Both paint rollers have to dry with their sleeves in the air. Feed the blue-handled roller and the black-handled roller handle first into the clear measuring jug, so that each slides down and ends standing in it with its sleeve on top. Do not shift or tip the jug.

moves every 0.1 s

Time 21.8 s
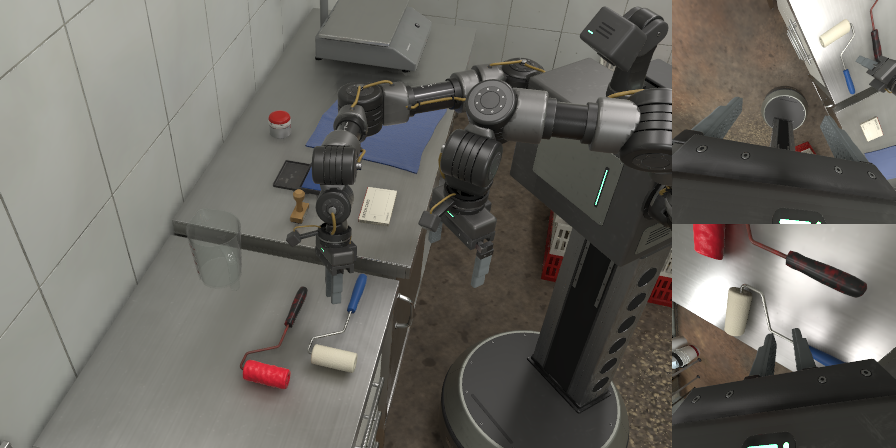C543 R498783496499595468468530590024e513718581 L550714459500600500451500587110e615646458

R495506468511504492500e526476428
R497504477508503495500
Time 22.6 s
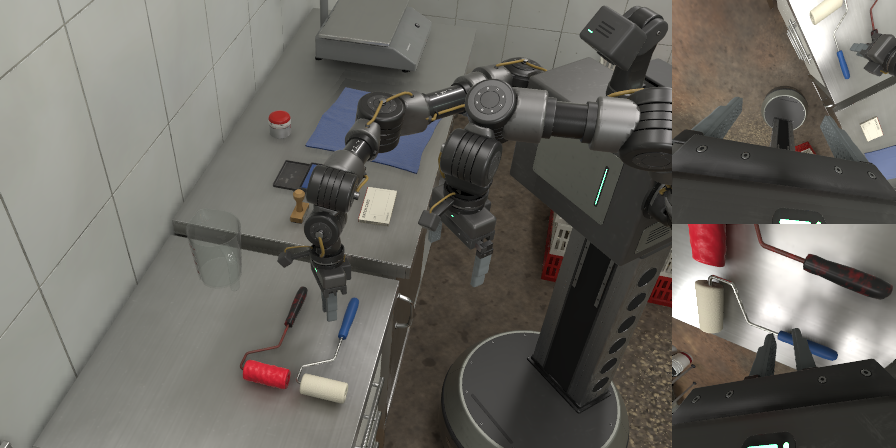C543 R496784489503597477473523593024e522711558 L550714459500600500451500587110e615646458

R496498484503502513500
R494498478504502516500
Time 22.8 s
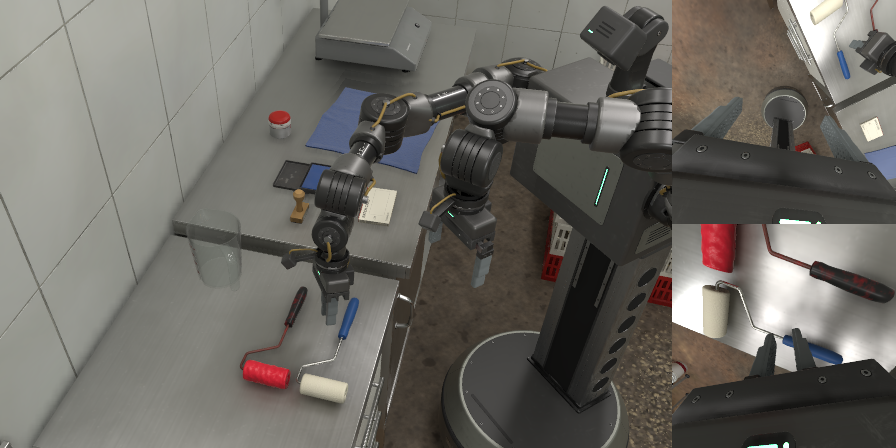C543 R495784485492598479472518594024e524710556 L550714459500600500451500587110e615646458

R493500471504502518500
R493502467505503518500
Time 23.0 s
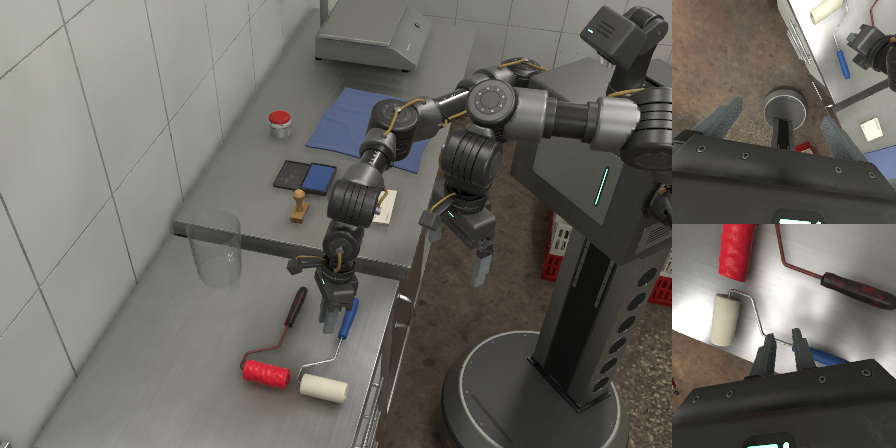C543 R494784481484597482471513595024e528710549 L550714459500600500451500587110e615645458

R494508468504502514500
R494514472503502510500
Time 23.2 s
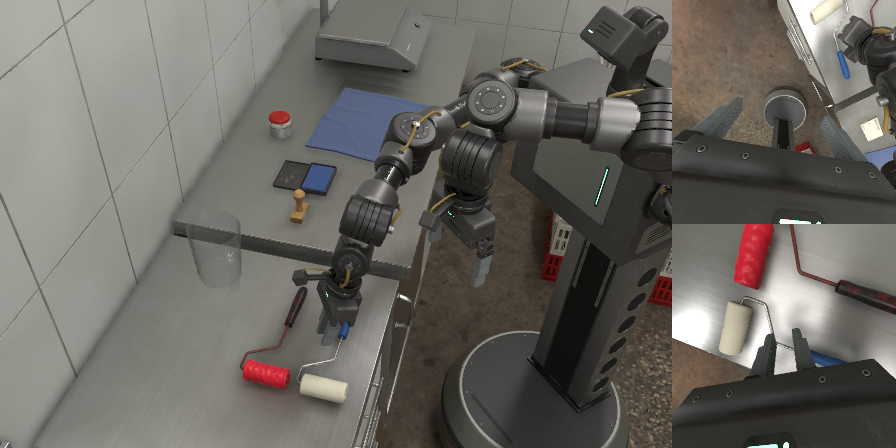C543 R493786473472595486472506596024e536711539 L550714459500600500451500587110e615645458

R494519478502501507500e550526455
R494520482500501505500
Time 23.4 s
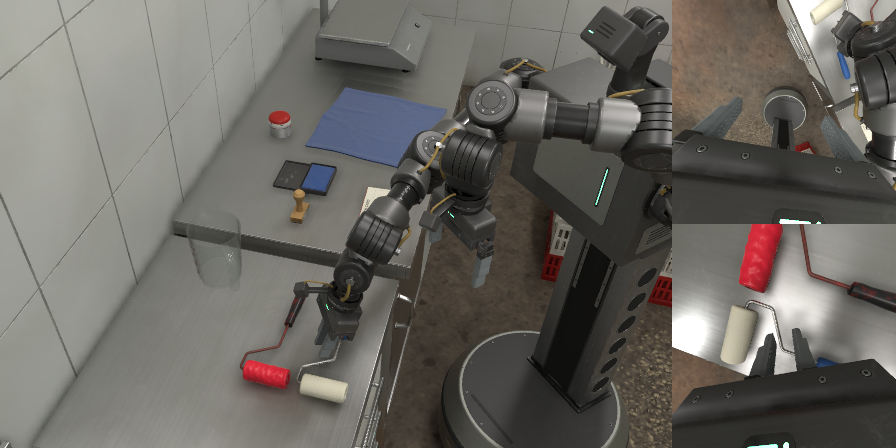C543 R492790469468594487473504596024e545716530 L550714459500600500451500587110e615646458

R494521486499500504500
R495520491e510518494
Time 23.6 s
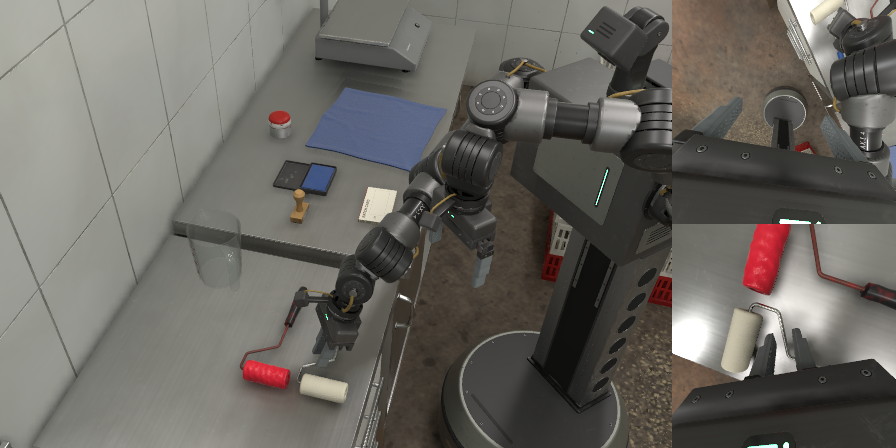C543 R491794467466593487473504596024e552721526 L550714459500600500451500587110e615646458

R496519496e501511500
R497512499e498505502
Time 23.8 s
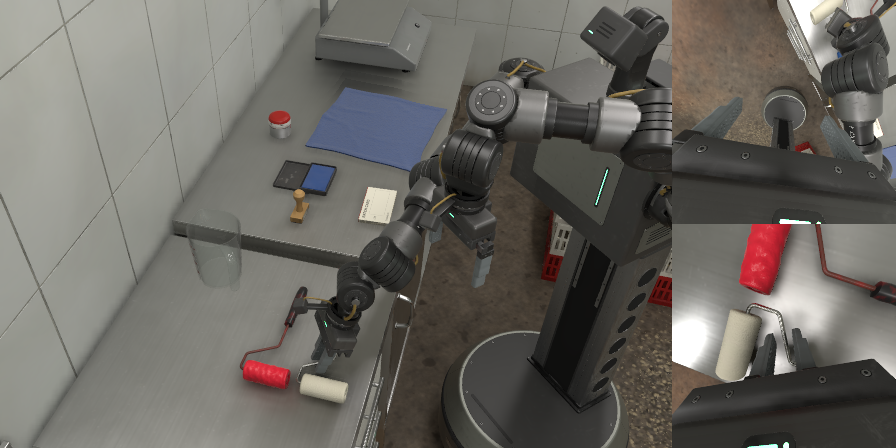C543 R490797466466593487473504596024e552724525 L550714459500600500451500587110e615646458

R499506500e498502500
R500502500500499500500e499501501
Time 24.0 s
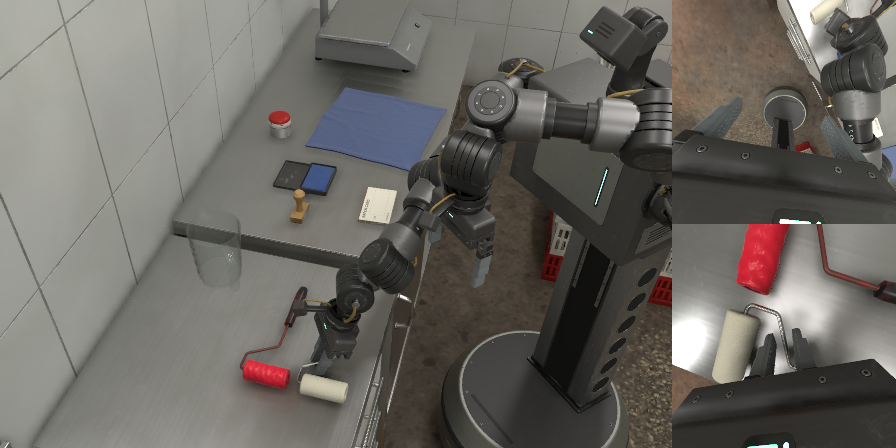C543 R490798466466593486473504596024e552724526 L550714459500600500451500587110e615646458

hold
hold
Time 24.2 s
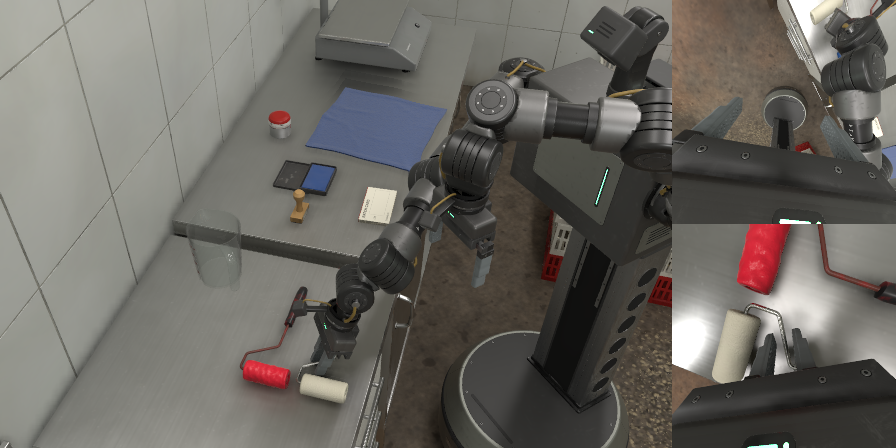C543 R490798466466593486472504596024e552724526 L550714459500600500451500587110e615646458

R500500500500500500476
hold
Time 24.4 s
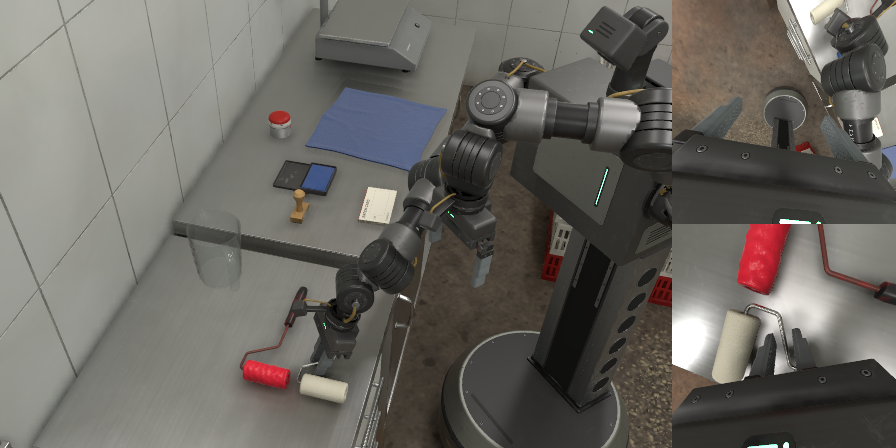C543 R490798466466593486472504596021e552724526 L550714459500600500451500587110e615646458

hold
hold
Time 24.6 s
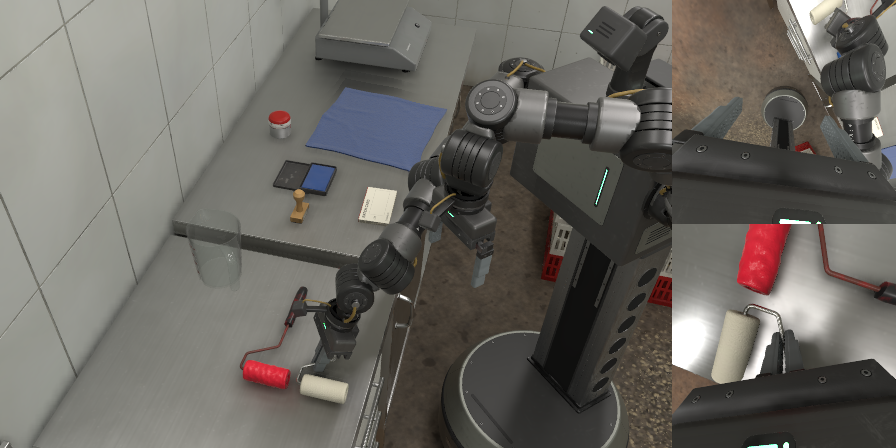C543 R490798466466593486472504596005e552724526 L550714459500600500451500587110e615646458

hold
hold
R499500502499501500500e494495504
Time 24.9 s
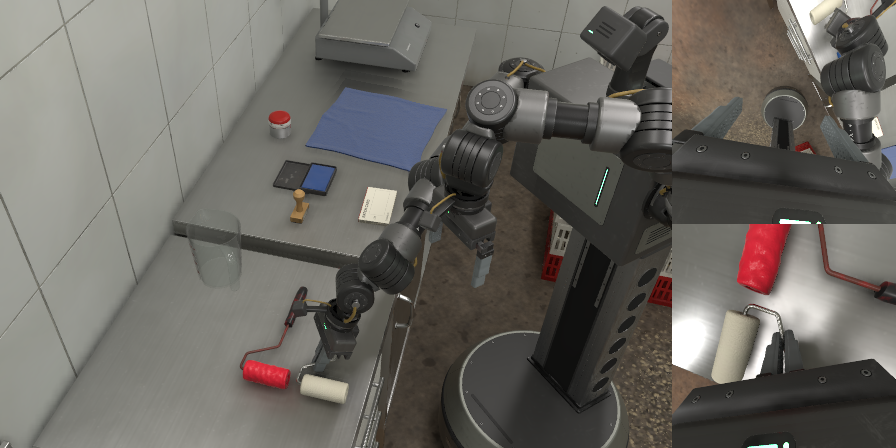C543 R490798466466593486472504596005e552724526 L550714459500600500451500587110e615646458

R499495502497501501500e480481512
R499489502494501503500e466473525
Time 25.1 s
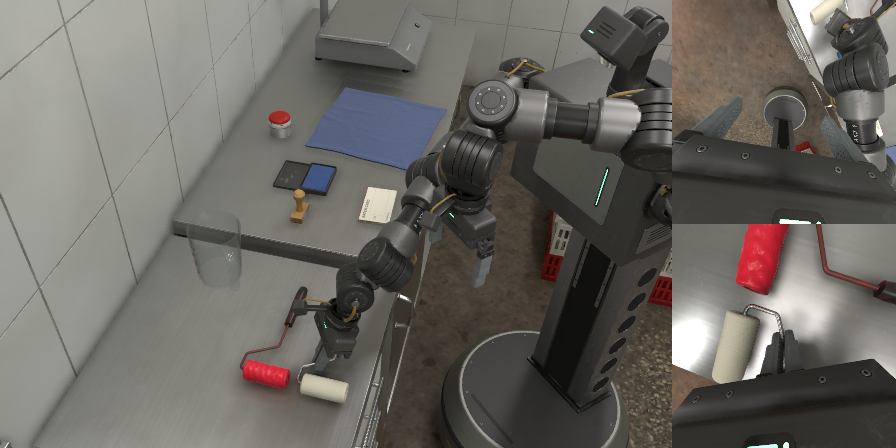C543 R490798467466593486473505596005e549722527 L550714459500600500451500587110e615646458

R500481501491500505500e455471538 Le500500500
R500474502487500507500e450476548
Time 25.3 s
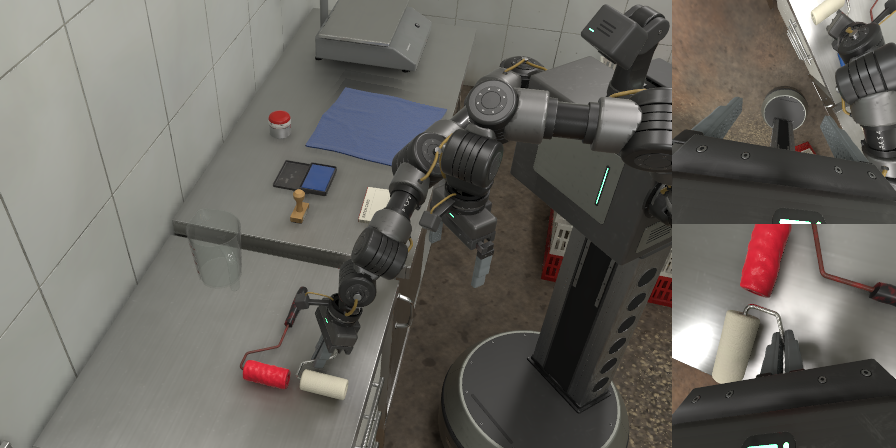C543 R490796467463591482473508596005e541716534 L550714459500600500451500587110e615645457

R501469504484501508500e452483554
R501464507482501509500e457491555
